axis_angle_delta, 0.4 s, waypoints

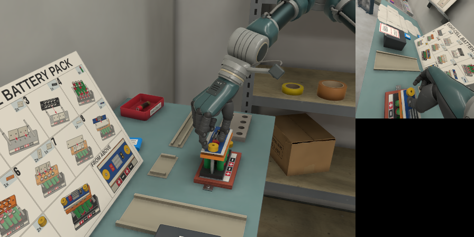R 450 -39 112, 0 -1 -100, 56 83 -1, 19, tips 15 23 124, 15 71 126, 7 43 74, -10 40 66, -21 39 60. Base. Camera 289 666 517, 30 -85 -44, -94 -33 0

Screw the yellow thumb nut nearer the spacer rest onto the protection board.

position: -0.1 -0.1 -0.1; rotation: 0.00 0.00 1.00 37.1; thumb: 0.0 0.0 0.0; index: 0.0 -0.1 0.0; middle: 0.0 0.0 0.0; ring: 0.0 0.0 -0.1; little: 0.0 0.1 0.0
base: 0.0 0.0 0.0
